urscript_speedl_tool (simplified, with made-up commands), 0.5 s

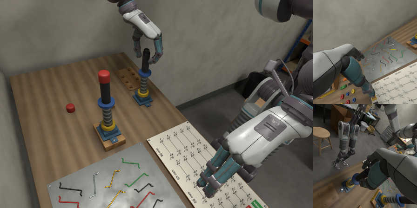R 4 415 696, -1 100 -1, 89 0 -45, 39, tips 21 29 153, 34 88 154, 9 87 154. L 203 389 221, 0 100 0, 84 0 55, 119, tips 21 13 152, 30 -130 154, 6 -130 154. Base. Camera 644, 8 69 72, 99 -11 0

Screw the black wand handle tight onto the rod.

right: speedl(in_tool([0.000, 0.002, 0.001, -0.01, 0.00, -2.02]), a=5)
right: rq_move(174)
right: set_thumb([0.000, 0.000, 0.000])
right: set_index([0.000, 0.000, 0.000])
right: set_middle([0.000, 0.000, 0.000])
left: speedl(in_tool([0.000, 0.000, 0.000, 0.00, 0.00, 0.00]), a=5)
left: rq_move(0)
left: set_thumb([0.000, 0.000, 0.000])
left: set_index([0.000, 0.000, 0.000])
left: set_middle([0.000, 0.000, 0.000])
set_base([0.000, 0.000, 0.000])
